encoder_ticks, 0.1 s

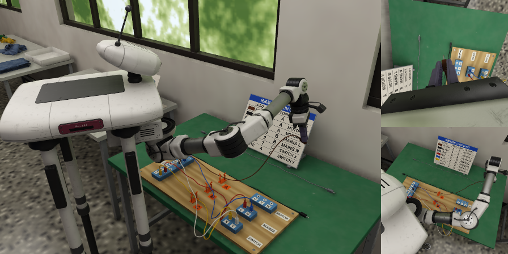R joints 57 111 -77 83 -83 99 67, 805 -143 376, 19 -15 -97, -63 -78 0, 12. Torso joints 675. Base. Camera 116 -1170 1080, 18 86 -48, 97 -23 -5
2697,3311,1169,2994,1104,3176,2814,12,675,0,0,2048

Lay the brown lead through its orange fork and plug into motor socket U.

2692,3273,1166,2994,1139,3203,2810,0,673,0,0,2048
